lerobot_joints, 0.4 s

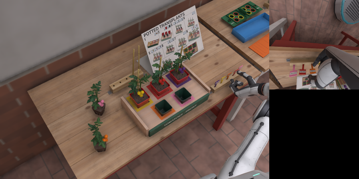R joints 60 72 56 43 69 82, 645 -573 863, 99 -6 -14, -10 48 -87, 23, tips 21 35 176, 22 98 178, 9 62 105, -14 57 94, -30 56 85. Torso joints 595. Base. Camera -43 339 2119, 54 -22 -82, -37 -93 0
{"j1.pos": 60.1, "j2.pos": 72.1, "j3.pos": 56.4, "j4.pos": 42.8, "j5.pos": 69.0, "j6.pos": 82.2, "grip.pos": 17, "thumb_x.pos": 21.2, "thumb_y.pos": 35.3, "thumb_z.pos": 176.4, "index_x.pos": 21.6, "index_y.pos": 97.6, "index_z.pos": 177.9, "middle_x.pos": 8.9, "middle_y.pos": 61.6, "middle_z.pos": 105.4, "ring_x.pos": -14.2, "ring_y.pos": 56.6, "ring_z.pos": 93.6, "little_x.pos": -30.0, "little_y.pos": 55.5, "little_z.pos": 84.8, "t1.pos": 595.0, "forward.pos": 0.0, "left.pos": 0.0, "turn_left.pos": 0.0}

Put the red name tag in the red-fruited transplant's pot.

{"j1.pos": 59.2, "j2.pos": 82.2, "j3.pos": 38.8, "j4.pos": 39.8, "j5.pos": 73.0, "j6.pos": 88.3, "grip.pos": 17, "thumb_x.pos": 21.1, "thumb_y.pos": 34.8, "thumb_z.pos": 176.4, "index_x.pos": 21.3, "index_y.pos": 97.4, "index_z.pos": 177.6, "middle_x.pos": 8.7, "middle_y.pos": 61.6, "middle_z.pos": 105.5, "ring_x.pos": -14.3, "ring_y.pos": 56.6, "ring_z.pos": 93.4, "little_x.pos": -29.5, "little_y.pos": 55.6, "little_z.pos": 85.1, "t1.pos": 595.1, "forward.pos": 0.2, "left.pos": 0.0, "turn_left.pos": 0.0}
